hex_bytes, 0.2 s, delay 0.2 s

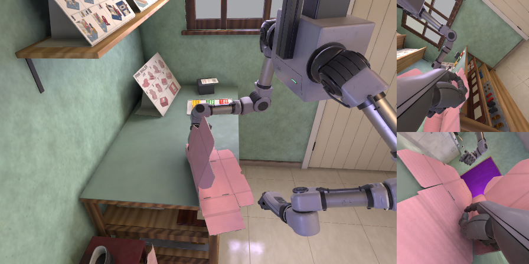R -50 860 976, -31 90 -31, 25 -23 -94, 0, tips 33 78 94, 27 119 117, 5 40 64, -11 38 58, -27 36 54. L 221 811 619, -38 89 26, 7 31 -95, 0, tips 33 -78 95, 26 -111 121, 5 -41 64, -11 -38 58, -27 -36 54. Base. Camera 1653, -2 58 81, 100 4 0

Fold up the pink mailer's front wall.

800800800800800800FFF8008008007FF7CB80F80080080080080080080080080086D6C993D81B70A84CFEF800800800800800800800800800800800800800800800800800800
